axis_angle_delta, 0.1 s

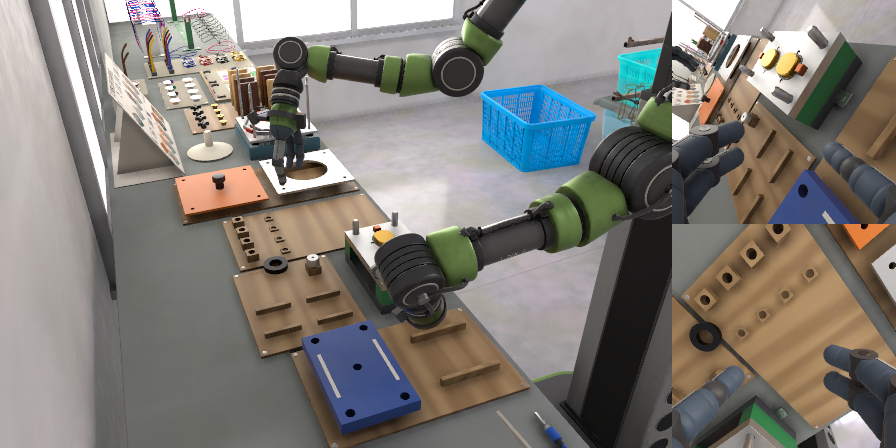R 606 -396 166, 0 0 -100, -57 -82 0, 61, tips 0 -40 146, 12 39 146, -12 38 146. L 541 33 126, -13 -87 -48, -45 49 -75, 61, tips 0 40 146, 12 -39 146, -12 -39 147. Base. Camera 888 746 737, -28 -81 -52, -94 34 -3

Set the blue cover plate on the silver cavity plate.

right position: 0.0 0.5 -0.1; rotation: -0.04 -0.39 0.92 0.5; gripper: 6.2; thumb: 0.0 0.0 0.0; index: 0.0 0.0 0.0; middle: 0.0 0.0 0.0
left position: 1.3 2.2 -0.1; rotation: 0.10 0.44 0.89 21.6; gripper: 6.2; thumb: 0.0 0.1 0.0; index: 0.0 0.0 0.0; middle: 0.0 0.0 0.0
base: 0.0 0.0 0.0
